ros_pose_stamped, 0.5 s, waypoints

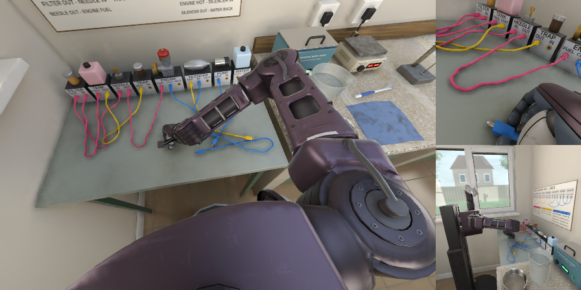R 445 65 1, -6 40 -91, 99 14 0, 8, tips 15 25 91, 15 54 92, 6 37 62, -8 34 56, -18 32 50. Base. Head -19 62. Camera 112 -23 525, 44 -15 -88, -33 -94 0
pose: {position: {x: 0.4450, y: 0.0651, z: 0.0008}, orientation: {x: -0.642, y: -0.738, z: -0.138, w: 0.157}}
gripper: {position: 0.0081}
thumb: {thumb_x: 0.0150, thumb_y: 0.0248, thumb_z: 0.0906}
index: {index_x: 0.0146, index_y: 0.0542, index_z: 0.0916}
middle: {middle_x: 0.0055, middle_y: 0.0369, middle_z: 0.0623}
ring: {ring_x: -0.0084, ring_y: 0.0337, ring_z: 0.0557}
little: {little_x: -0.0176, little_y: 0.0323, little_z: 0.0496}
base: {forward: 0.0000, left: 0.0000, turn_left: 0.000}
head: {pan: -0.339, tilt: 1.084}

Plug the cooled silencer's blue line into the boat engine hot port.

pose: {position: {x: 0.4447, y: 0.0644, z: -0.0046}, orientation: {x: -0.642, y: -0.738, z: -0.138, w: 0.157}}
gripper: {position: 0.0031}
thumb: {thumb_x: 0.0143, thumb_y: 0.0284, thumb_z: 0.0903}
index: {index_x: 0.0146, index_y: 0.0500, index_z: 0.0913}
middle: {middle_x: 0.0055, middle_y: 0.0364, middle_z: 0.0622}
ring: {ring_x: -0.0085, ring_y: 0.0338, ring_z: 0.0559}
little: {little_x: -0.0174, little_y: 0.0323, little_z: 0.0497}
base: {forward: 0.0002, left: 0.0000, turn_left: 0.000}
head: {pan: -0.337, tilt: 1.083}
